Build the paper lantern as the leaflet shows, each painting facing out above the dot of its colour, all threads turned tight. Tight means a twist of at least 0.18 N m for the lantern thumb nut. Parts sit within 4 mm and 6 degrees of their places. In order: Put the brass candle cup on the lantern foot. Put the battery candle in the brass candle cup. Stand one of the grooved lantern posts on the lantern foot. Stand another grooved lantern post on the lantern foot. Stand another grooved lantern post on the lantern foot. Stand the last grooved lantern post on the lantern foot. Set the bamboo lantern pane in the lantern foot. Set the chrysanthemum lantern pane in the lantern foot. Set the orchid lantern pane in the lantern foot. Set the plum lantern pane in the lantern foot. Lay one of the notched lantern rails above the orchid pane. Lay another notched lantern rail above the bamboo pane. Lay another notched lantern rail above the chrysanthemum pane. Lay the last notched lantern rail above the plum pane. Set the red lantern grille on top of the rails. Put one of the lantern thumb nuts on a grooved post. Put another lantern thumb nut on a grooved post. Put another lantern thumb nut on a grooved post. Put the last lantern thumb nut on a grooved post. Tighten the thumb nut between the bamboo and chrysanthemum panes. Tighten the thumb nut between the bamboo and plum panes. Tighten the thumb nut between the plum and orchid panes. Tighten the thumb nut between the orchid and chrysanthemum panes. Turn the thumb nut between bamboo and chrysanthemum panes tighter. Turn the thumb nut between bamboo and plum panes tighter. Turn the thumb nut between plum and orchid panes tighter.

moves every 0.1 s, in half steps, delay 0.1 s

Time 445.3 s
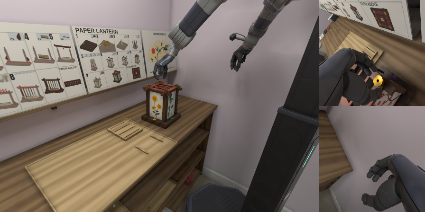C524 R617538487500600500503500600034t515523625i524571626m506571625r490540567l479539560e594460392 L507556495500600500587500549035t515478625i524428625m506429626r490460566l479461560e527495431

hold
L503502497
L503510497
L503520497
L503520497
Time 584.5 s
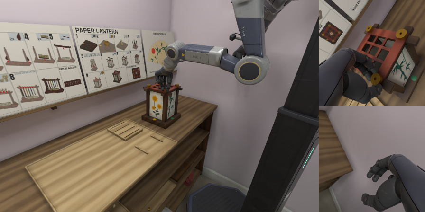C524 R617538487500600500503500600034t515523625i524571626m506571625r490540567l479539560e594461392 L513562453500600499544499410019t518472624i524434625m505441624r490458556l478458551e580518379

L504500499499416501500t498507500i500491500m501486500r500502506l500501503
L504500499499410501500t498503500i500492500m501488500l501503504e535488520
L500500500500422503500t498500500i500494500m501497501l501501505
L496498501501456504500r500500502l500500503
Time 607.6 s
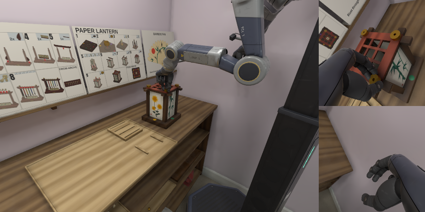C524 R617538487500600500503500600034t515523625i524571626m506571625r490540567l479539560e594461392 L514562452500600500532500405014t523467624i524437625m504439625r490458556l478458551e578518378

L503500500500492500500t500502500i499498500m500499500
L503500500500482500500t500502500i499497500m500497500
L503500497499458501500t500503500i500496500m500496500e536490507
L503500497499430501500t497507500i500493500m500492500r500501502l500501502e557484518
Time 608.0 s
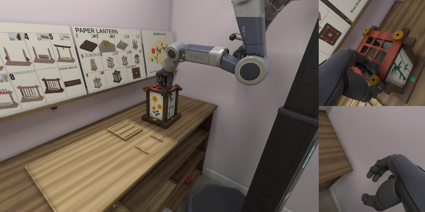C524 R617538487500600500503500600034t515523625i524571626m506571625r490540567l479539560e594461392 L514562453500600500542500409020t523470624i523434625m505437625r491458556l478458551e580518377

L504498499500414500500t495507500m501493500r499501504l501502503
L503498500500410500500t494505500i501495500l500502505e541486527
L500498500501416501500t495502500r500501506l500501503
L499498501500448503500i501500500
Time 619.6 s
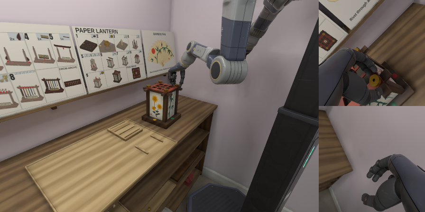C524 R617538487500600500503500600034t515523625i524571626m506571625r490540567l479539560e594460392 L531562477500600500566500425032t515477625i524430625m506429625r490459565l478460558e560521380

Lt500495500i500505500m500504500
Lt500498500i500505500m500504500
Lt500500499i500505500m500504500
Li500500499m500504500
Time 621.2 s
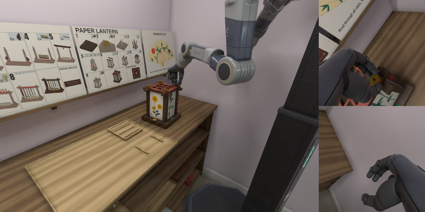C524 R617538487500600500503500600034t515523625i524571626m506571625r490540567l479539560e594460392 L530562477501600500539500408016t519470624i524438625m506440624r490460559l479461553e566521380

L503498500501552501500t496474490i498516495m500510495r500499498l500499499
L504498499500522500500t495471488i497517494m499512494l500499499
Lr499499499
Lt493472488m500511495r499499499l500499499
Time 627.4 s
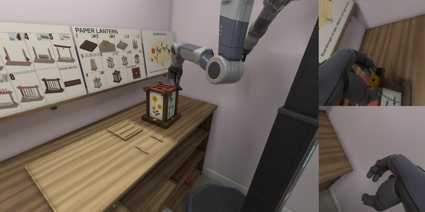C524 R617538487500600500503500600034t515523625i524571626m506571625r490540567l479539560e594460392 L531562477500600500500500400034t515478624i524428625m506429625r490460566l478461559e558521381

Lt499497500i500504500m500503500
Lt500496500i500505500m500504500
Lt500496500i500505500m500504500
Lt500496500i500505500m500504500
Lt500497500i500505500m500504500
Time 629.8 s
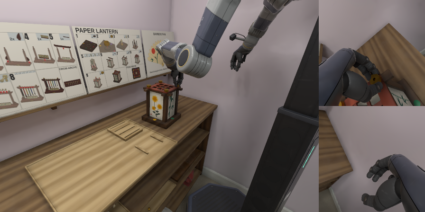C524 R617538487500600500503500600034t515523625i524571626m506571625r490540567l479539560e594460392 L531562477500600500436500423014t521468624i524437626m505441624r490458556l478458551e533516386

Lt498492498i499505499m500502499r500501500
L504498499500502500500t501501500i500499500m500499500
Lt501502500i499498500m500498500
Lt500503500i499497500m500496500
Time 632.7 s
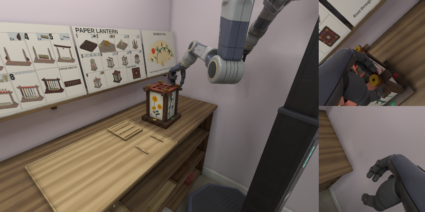C524 R617538487500600500503500600034t515523625i524571626m506571625r490540567l479539560e594461392 L531562477500600500573500431035t515478624i524428625m506429625r490460566l478461560e558521381

L501498499
Lt500496500i500504500m500504500
hold
Li500504500m500504500
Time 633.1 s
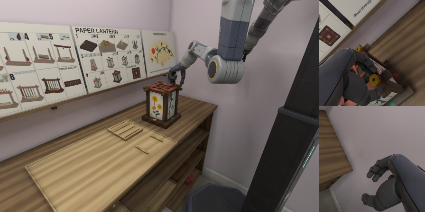C524 R617538487500600500503500600034t515523625i524571626m506571625r490540567l479539560e594460392 L531562477500600500572500431031t515476624i524430625m506431625r490460566l478461560e558521381

Lt499497500i500504500m500504500
Lt499497500i500504500m500504500
Lt500497500i500505500m500505500
Lt500497500i500505500m500505500
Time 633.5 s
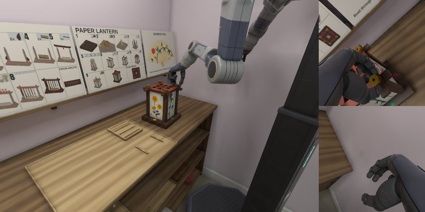C524 R617538487500600500503500600034t515523625i524571626m506571625r490540567l479539560e594460392 L531562477500600500572500431021t515473624i524436625m506436625r490460566l478461560e558521381

Lt500501500i500505500m500499500
Lt501494499i500503499m500503499
Lt502481495i499508497m499509496r500500498l501499498
Lt502477492i498510496m499512495r500500497
Lr500500497l501499497
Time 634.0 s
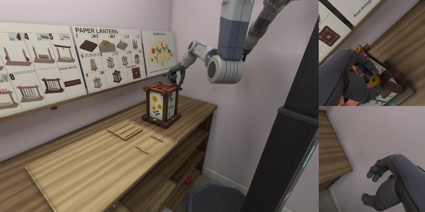C524 R617538487500600500503500600034t515523625i524571626m506571625r490540567l479539560e594460392 L531562477500600500572500431018t515471624i524438625m506437625r490460566l478461559e558521381

Lt502478492i498511496m500512495r500500497
L501500499500506500500t501479493r500500497l500500498
L503500497500518500500r500500497l500500498
L503500497500542500500r500500497l500500498
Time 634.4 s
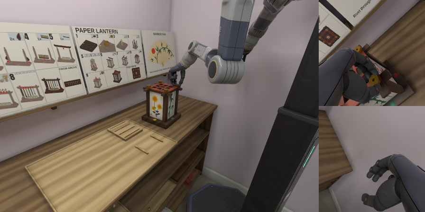C524 R617538487500600500503500600034t515523625i524571626m506571625r490540567l479539560e594460392 L531562477500600500571500430017t516470624i524439625m506438625r490460562l479460556e559521381

L503500497500562500500t500476492i498512496m499513495r500500497l500499498
L504498499500574500500t499473489i498514495m499513494l500499498
L504498499500580500500t498470488i497517494m499513494r500499498l500499498
L503498500503560500500t499473489i497517494m500509496l500499498
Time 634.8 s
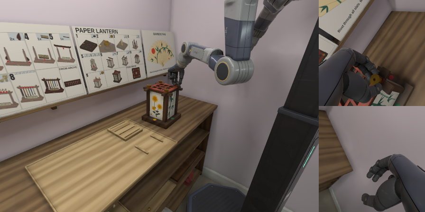C524 R617538487500600500503500600034t515523625i524571626m506571625r490540567l479539560e594461392 L531562477500600499530499405015t518470624i524437625m505442624r491460558l479459553e563521380

L503498500503526500500t498471488i497519493m500509496
Lt497471488r499499499
Lt495471488l500500499
Lt498475490i498518493m500508496
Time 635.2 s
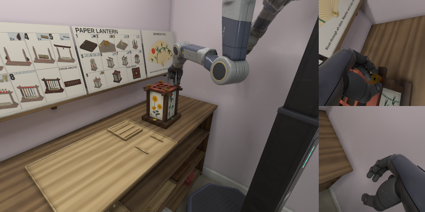C524 R617538487500600500503500600034t515523625i524571626m506571625r490540567l479539560e594461392 L531562477500600501511500401014t520469624i523436626m505443624r490459557l478458551e562521381

Lt497488496i499508497m501504498
Lt500501500i499500500m501500500r501500501l500500501
Lt500502500i499498500m500498500
Lt499503500i499497500m500497500
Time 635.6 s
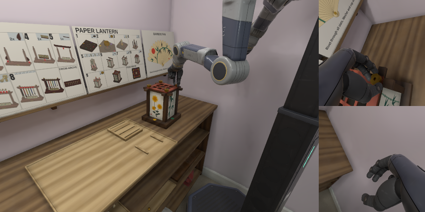C524 R617538487500600500503500600034t515523625i524571626m506571625r490540567l479539560e594460392 L531562477500600501512501401017t520470624i524435626m505442624r490459557l478458551e562521381

Lt499503500i500496500m500496500
Lt498507500i500494500m500490500r499501502l500500501
Lt497506501i500496500m501488501r499501504l501503503
Lt497504500m502490500l501502503
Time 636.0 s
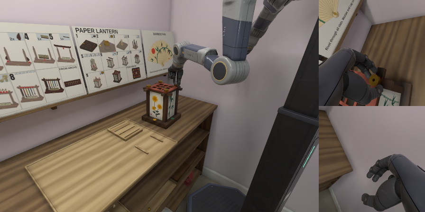C524 R617538487500600500503500600034t515523625i524571626m506571625r490540567l479539560e594460392 L531562477500600501511500401029t519476624i524429626m505433625r490459559l478458552e562521381

Lt497501500m501497500
Lm501501500r500500502l501501503
Lr500500502
Lr500500502l500501503
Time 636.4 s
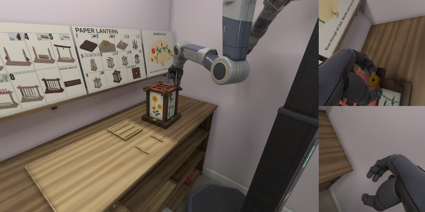C524 R617538487500600500503500600034t515523625i524571626m506571625r490540567l479539560e594460392 L531562477500600500511500401035t516478624i523429626m506428625r490460562l479461556e562521381

Lr500500502l500500502
Lr500500502
Lr500500502l500499501
L501484499
L501466499
L493466507
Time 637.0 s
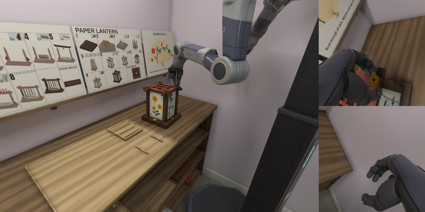C524 R617538487500600500503500600034t515523625i524571626m506571625r490540567l479539560e594461392 L531561477500600500511500401034t515478624i523429626m507428625r490460566l479461559e562521381

L478480517e433498507
L456494529e403490513
L436502540e391482524
L428502549500502500500e398474537
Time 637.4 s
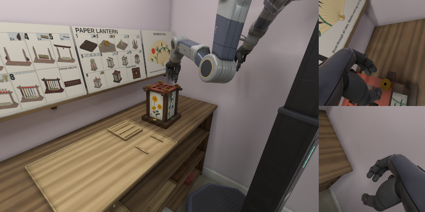C524 R618538487500600500503500600034t515523625i524571626m506571625r490540567l479539560e594461392 L525556481500600500511500401034t515478624i523429626m507428625r490460566l479461559e548520382

L427502551e410470541
L437500544
L453500532
L474498519
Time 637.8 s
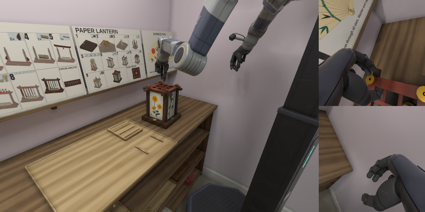C524 R617538487500600500503500600034t515523625i524571626m506571625r490540567l479539560e594461392 L510557492500600499510499401034t515478624i523429626m507428625r490460566l478461559e529514391

L491498505
hold
hold
L504510499
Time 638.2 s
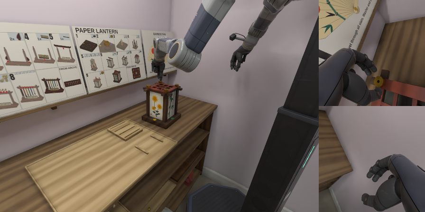C524 R617538487500600500503500600034t515523625i524571626m506571625r490540567l479539560e594460392 L506557494500600500510500401034t515478624i523429626m507428625r490460566l478461559e526512393

L504520499
L504520499
L501514499
hold
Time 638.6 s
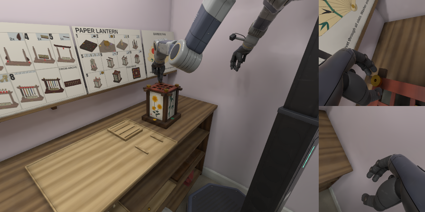C524 R617538487500600500503500600034t515523625i524571626m506571625r490540567l479539560e594460392 L506561494500600500510500401034t515478624i523429626m507428625r490460566l478461559e527513393

hold
hold
Lt500496500i500506499m500504500
L503500500
Lt500496500i500505500m500505500
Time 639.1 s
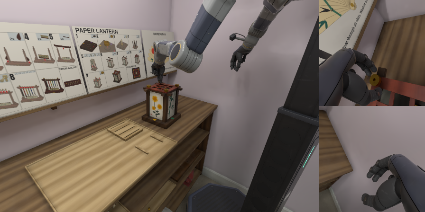C524 R617538487500600500503500600034t515523625i524571626m506571625r490540567l479539560e594460392 L506561494500600500510500401032t515477624i523430625m507429625r490460566l478461559e527513393

Lt499497500i500504500m500505500
Lt499497500i500504500m500505500
Lt500497500i500505500m500505500
Lt500496500i500499500m500499500
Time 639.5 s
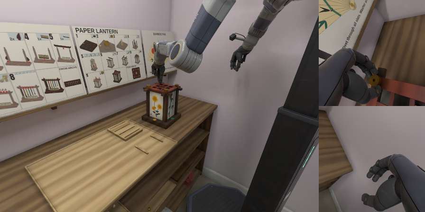C524 R617538487500600500503500600034t515523625i524571626m506571625r490540567l479539560e594460392 L506561494500600500510500401022t515472624i524436625m507435625r490460566l478461559e527513393

L503498497t501495499i500502499m500503499
Lt502484495i499508497m499509496r500500498l500500498
Lt503474490i498515495m499515494r500500497
L503498500500502500500t503471488i497517494m499516493r500500497l501499497
L503498500500508500500t503471488i497517494r500500497
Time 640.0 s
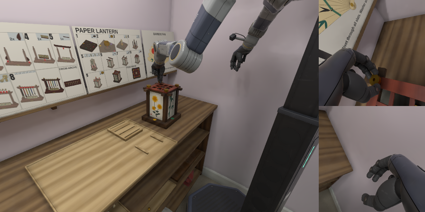C524 R617538487500600500503500600034t515523625i524571626m506571625r490540567l479539560e594460392 L506562494500600500510500401016t515469624i524437625m506438625r490460564l478461557e527513393

L504498499500522500500r500500497l501499498
L503500497500542500500r500500497l500500498
L503500500500556500500r500500497l500500498
L504500499500560500500
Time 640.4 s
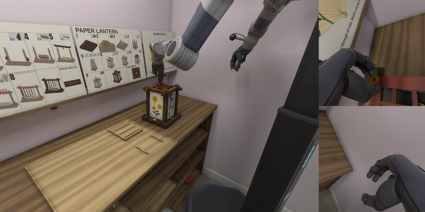C524 R617538487500600500503500600034t515523625i524571626m506571625r490540567l479539560e594460392 L506562494500600500488500401015t517468624i524437625m506438625r490460560l479460554e523511394

L504498499500546500500t500471488r500499497l500499498
L504498499500522500500
hold
Lt498471488r500499499l500499498
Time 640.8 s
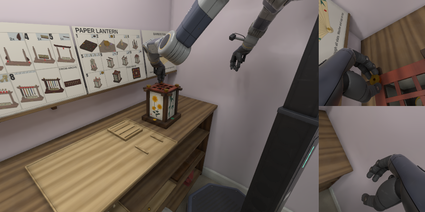C524 R617538487500600500503500600034t515523625i524571626m506571625r490540567l479539560e594461392 L506562494500600500462500408015t518469624i524438625m506439625r490459557l478459552e517506398

hold
Lt499485495i499508497m500507497l500500499
L504500499500498500500t501500500i500500501m500501500r500501501l500501501
L504500499500492500500t500501500i500498500m500499500
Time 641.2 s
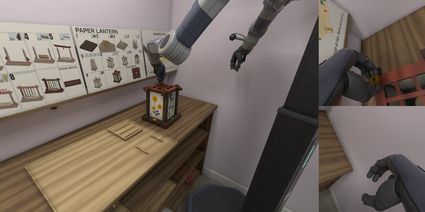C524 R617538487500600500503500600034t515523625i524571626m506571625r490540567l479539560e594461392 L506562494500600500462500407016t518469624i524437625m505439625r490458556l478458551e517506398

L504498499500482500500t500502500i500497500m500497500
L504500496499462501500t500503500i500496500m500496500
L504500499499434501500t499507500i500493500m500492500r500500502l501500501
L503498500501414501500t498506500i500495500m501492500r500500504l501502503
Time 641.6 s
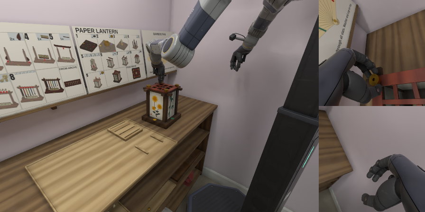C524 R617538487500600500503500600034t515523625i524571626m506571625r490540567l479539560e594461392 L506562494500600499483499401024t518473624i524433625m505434625r490459558l478459552e520508396

L503496500501408501500m501495500r500501504l501502505
L503496503501408501500m501499500r500502503l500500504e565526511
L500496503501404501500t499500500r500500502l500500502e571522530
L500498500501400501500r500500502l500500502e562512544
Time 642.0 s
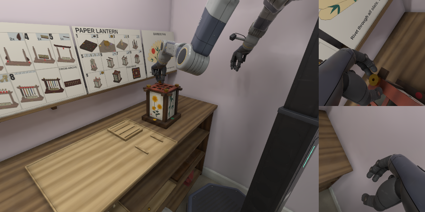C524 R617538486500600500503500600034t515523625i524571626m506571625r490540567l479539560e594460392 L506562494501600500557500418034t516478624i524429625m506428625r490461562l478460557e537516396

L501500499500424503500r500500502
L501498499500464503500r500500502l500500502
hold
Lr500499501
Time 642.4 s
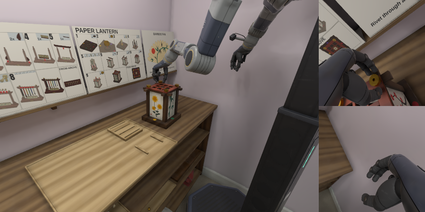C524 R617538487500600500503500600034t515523625i524571626m506571625r490540567l479539560e594460392 L506562494500600500582500443034t515477624i524429625m506429625r490461565l478461559e541517400

Lr500499501
hold
Lt500496500i499505500m500504500
hold
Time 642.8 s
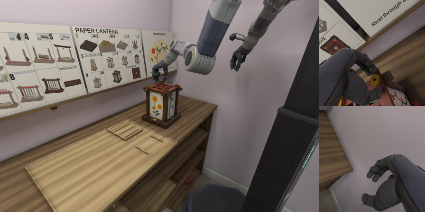C524 R617538487500600500503500600034t515523625i524571626m506571625r490540567l479539560e594460392 L506562494500600500582500443033t515477624i524429625m506429625r491460566l478461559e541517400

Li500505500m500505500
Lt499497500i500505500m500505500
Lt499497500i500505500m500504500
Lt500497500i500505500m500505500
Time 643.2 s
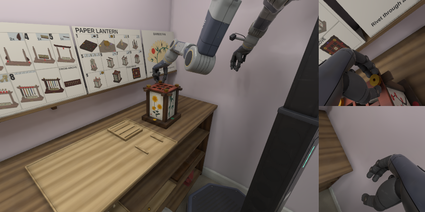C524 R617538487500600500503500600034t515523625i524571626m506571625r490540567l479539560e594460392 L506562494500600500582500442022t515473624i524436626m506435625r491460566l478461559e541517401

Lt500501500i500501500m500505500
Lt500499500i500502499m499500500
Lt501486496i499508497m499505497r500500499l501500499
Lt502475492i498513496m499510495r500500497l501500497
hold
L504498499500506500500i498513496m500510496r500500497l500500497
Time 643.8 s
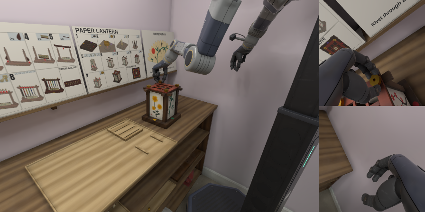C524 R617538487500600500503500600034t515523625i524571626m506571625r490540567l479539560e594460392 L506562494500600500582500442018t515471624i524438625m506438625r491460564l479461558e541517401

L503500500500518500500r499500497l500500498
L503500500500548500500t503479493l500500498
L504500499500574500500m500508497r500500497l501499498
L504500499500584500500t502477492i497514495m500508497l501499498
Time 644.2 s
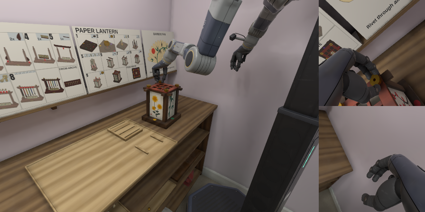C524 R617538487500600500503500600034t515523625i524571626m506571625r490540567l479539560e594460392 L506562494500600500570500429016t515470624i525438626m506440624r490460561l479460555e541517398

L507500499500578500500t500475490i497517494m500508496r500499497l500499498
L507500499500546500500t499472489i497519493m500509496l500500498
L507500499500516500500t499471488i497520492m500509495l500499498
L507498499500504500500t498471488i496520492r500499499l500499499
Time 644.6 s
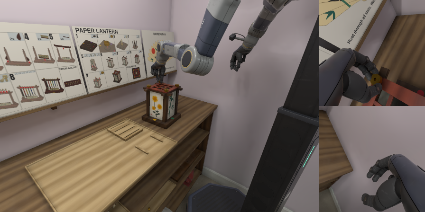C524 R617538487500600500503500600034t515523625i524571626m506571625r490540567l479539560e594460392 L506562494500600500527500404015t519469624i525437626m506441624r490459558l479459552e538516396

Lm500510495
hold
Lt498480493i496513496m500507497
Lt499494498i499504499m500502499
L506500500500496500500t500501500i500499500m500499500
L506500500500486500500t500502500i501498500m500498500
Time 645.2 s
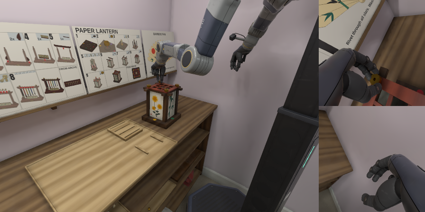C524 R617538487500600500503500600034t515523625i524571626m506571625r490540567l479539560e594460392 L506562494500600501526501403016t518469624i525437626m506440624r490458557l478458551e538516395

L506500500499472501500t500503500i500497500m500497500
L504500499499448501500t500504500i500495500m500495500r500500501
L504498499500426500500t498508500i499493499m501491500r500500503l500500503
L503498500500416500500t498505500i498495499m501490500r500501503l500501504
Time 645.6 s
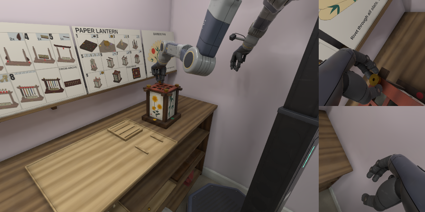C524 R617538487500600500503500600034t515523625i524571626m506571625r490540567l479539560e594460392 L506562494500600500547500411023t518473624i526433626m506436624r490458557l478458551e540517396

L500496500500420500500t498502501m500495501r500503504l500501503
L500496500500452503500t498500501m500499501r500501505l501502505
L500496500500484503500r500500505
Lt499500500
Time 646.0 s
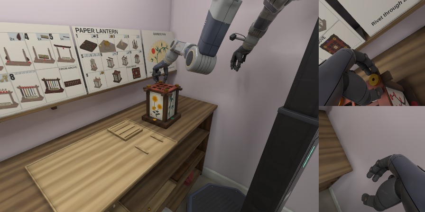C524 R617538487500600500503500600034t515523625i524571626m506571625r490540567l479539560e594460392 L507562494500600500584500446035t516478625i524428625m506428625r490461562l478460556e542517401

Ll500500502
L501498499r500500501
hold
hold
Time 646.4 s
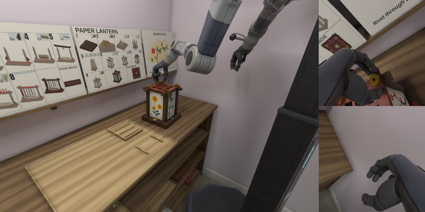C524 R617538487500600500503500600034t515523625i524571626m506571625r490540567l479539560e594460392 L506562494500600500584500446034t515478625i524428625m506428625r490460566l479461560e542517402

L500500500
hold
L501498499
hold
Lt500498500m500501500
Lt500494500i500504500m500505500
Lm500505500
